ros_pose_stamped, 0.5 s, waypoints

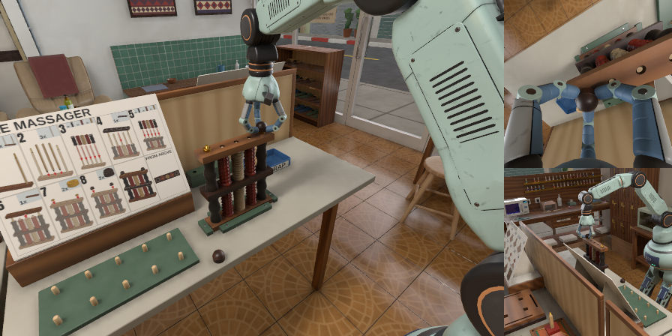R 549 -84 1074, 1 0 -100, 84 55 1, 25, tips 0 -22 132, 17 9 132, -17 11 132. Base. Camera 31 322 1360, 69 -50 -53, -59 -80 -2
pose: {position: {x: 0.5486, y: -0.0839, z: 1.0741}, orientation: {x: 0.475, y: 0.880, z: 0.002, w: 0.003}}
gripper: {position: 0.0253}
thumb: {thumb_x: 0.0000, thumb_y: -0.0220, thumb_z: 0.1323}
index: {index_x: 0.0172, index_y: 0.0091, index_z: 0.1320}
middle: {middle_x: -0.0173, middle_y: 0.0108, middle_z: 0.1317}
base: {forward: 0.0000, left: 0.0000, turn_left: 0.000}

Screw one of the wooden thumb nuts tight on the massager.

pose: {position: {x: 0.5500, y: -0.0845, z: 1.0739}, orientation: {x: 0.881, y: 0.474, z: 0.004, w: -0.002}}
gripper: {position: 0.0104}
thumb: {thumb_x: 0.0000, thumb_y: -0.0070, thumb_z: 0.1232}
index: {index_x: -0.0018, index_y: 0.0001, index_z: 0.1180}
middle: {middle_x: -0.0013, middle_y: -0.0010, middle_z: 0.1187}
base: {forward: -0.0001, left: 0.0000, turn_left: 0.000}
